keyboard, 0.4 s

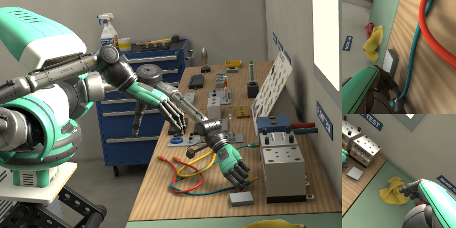R -75 394 1209, 0 100 0, 99 0 -11, 96, tips 15 -12 123, 21 106 124, 4 106 125, -13 107 122, -28 104 102. L 159 683 1449, 58 81 -6, 11 0 99, 0, tips 18 -36 107, 18 -56 109, 7 -45 63, -10 -43 56, -22 -42 51. Base. Camera 1537, -3 28 96, 99 10 0

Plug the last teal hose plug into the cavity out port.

L> f1 s1 z9 thumb 0 13 4 index -2 -16 4 middle -1 0 6 ring 0 2 8 little 0 3 8
